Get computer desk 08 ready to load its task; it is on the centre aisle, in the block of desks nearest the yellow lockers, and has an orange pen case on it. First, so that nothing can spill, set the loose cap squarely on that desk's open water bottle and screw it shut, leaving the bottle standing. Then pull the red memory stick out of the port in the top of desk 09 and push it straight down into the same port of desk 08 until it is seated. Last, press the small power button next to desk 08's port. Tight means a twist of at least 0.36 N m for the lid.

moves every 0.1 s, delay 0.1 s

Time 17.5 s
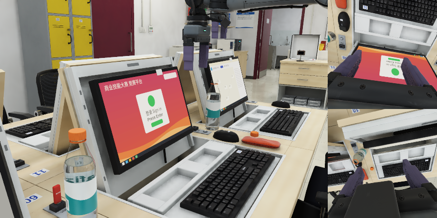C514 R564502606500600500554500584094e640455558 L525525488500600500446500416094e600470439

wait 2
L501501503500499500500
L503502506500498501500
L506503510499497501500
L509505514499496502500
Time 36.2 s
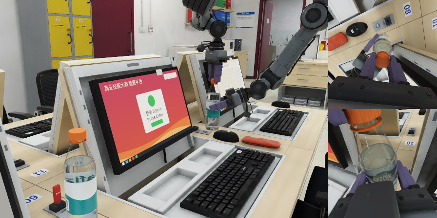C514 R550575565408537507508501600063e645481546 L554547565500600500467500594031e527469496

L501501500501544500500
L502501500500545500500
L502501500500545499500
L501501500500544499500
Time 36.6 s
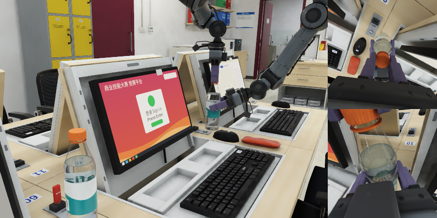C514 R550575565407537507508500600063e645481546 L554547565500600500534500594031e521464500

L501502500500544499500
L501502500500542499500
L501502499500537499500
L502501499500530499500
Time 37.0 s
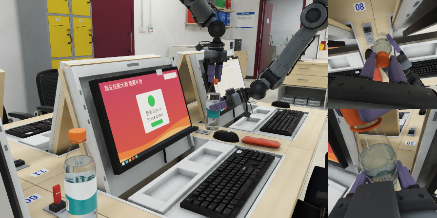C514 R550575565408537507508500600063e645481546 L553547565500600500584500555031e517460504

L502501499500524499500
L501501499500519499500
L501502499500514499500
L501502499500511499500
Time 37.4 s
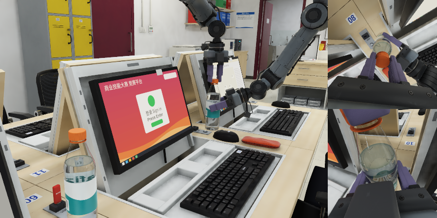C514 R550575565408537508509500600063e645481546 L554547565500600500597500525031e514457506

L501501499500509500500
L501501499500506500500
hold
hold
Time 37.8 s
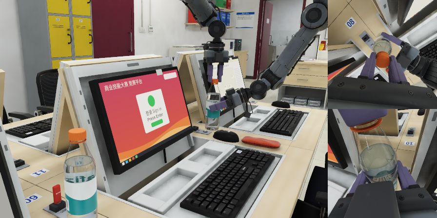C514 R550575565408537509509500600063e645481546 L554547565500600500599500516031e514456506

L500500500500500500500
hold
hold
hold
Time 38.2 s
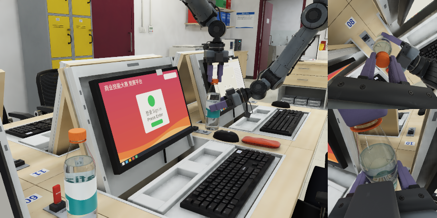C514 R550575565408537508509500600063e645481546 L554547565500600500599500516031e514456506

L500500500500501500516
hold
hold
hold
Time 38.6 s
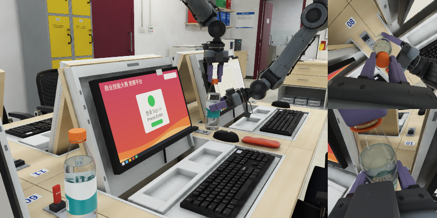C514 R550575565408537508509500600063e645481546 L554547565500600500599500516031e514456506

hold
hold
R501500500500500500531 L500499500
L501491500500501499500
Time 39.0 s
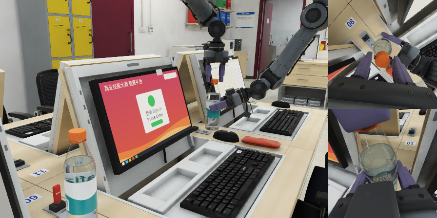C514 R550575565408537507508500600063e645481546 L554547565500600500599500515047e514456506

L501480499e492492503
L498475490500501501500e487490498
L494476479501500503500
L490484466503500505500
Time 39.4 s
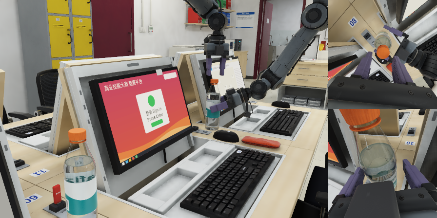C514 R550575565408537507508500600094e646481546 L553539562499600501599501514047e510453506

L487494456504499506500
L487500450504499506500
L487501449503500506500
R508499499 L486500450504500507500
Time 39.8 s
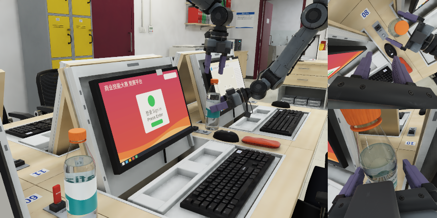C514 R550575565408537507508500600094e645481546 L548536543490599507598508515047e502453492

R518498499 L486500451504499507500
R530497497 L486500451504499506500
R536494498 L484500452504499506500
R537490499 L480500453503497504500
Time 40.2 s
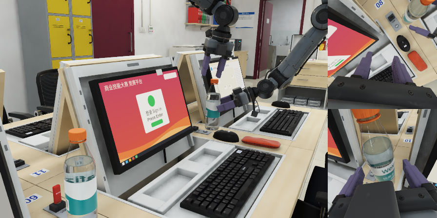C514 R559574565408538507508501600094e653481541 L541535521480597513597517517047e495449472

R534485501500500500500 L477501456502495502500
R529479506500501499500 L471500458501493500500
R524474510500502498500 L469500460501491497500
R521469512500503497500 L466500462501489496500
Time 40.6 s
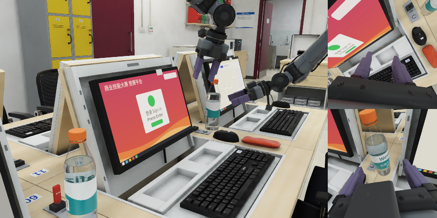C514 R574567566408539508509501600094e669479531 L531536501477596513595519526047e488434450

R519467514500503497500 L465500462500489496500
R518466515500502497500 L465501463500490496500
R517465516500502498500e517489483 L465501463501490496500
R518466515499502498500e515489484 L465501462500489496500
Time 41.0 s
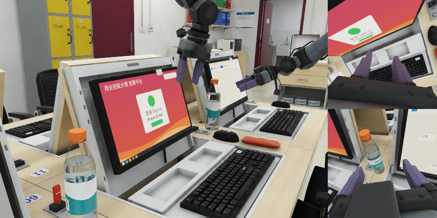C514 R582552572411544511512500599094e681474521 L515536485481598510590513541047e489418432

R518466513499502497500e516490487 L465501460500489496500
R518466515500502497500 L465501462500489496500
R518466515500503498500 L466500462500489496500
R517466515500503498500 L466500463500490496500
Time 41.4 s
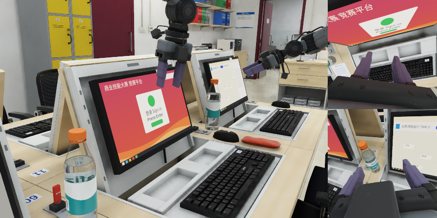C514 R590537578413548513516500599094e688470515 L500536467486599507582508556047e493406421

R517466514499502497500 L465501461499490497500
R516469513499502498500 L465501461499489497500
R514472512500502498500 L465501462500489496500
R511478509500501498500 L465501462500489496500
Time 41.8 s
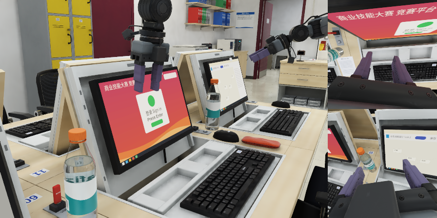C514 R598522584416552516519501598094e695466513 L485537450490599505573504569047e497399415

R509482508 L465501463500490496500
R506490505500501500500 L465503464499491496500
L463504465498493496500
R499500500500500500500 L461506467497495496500
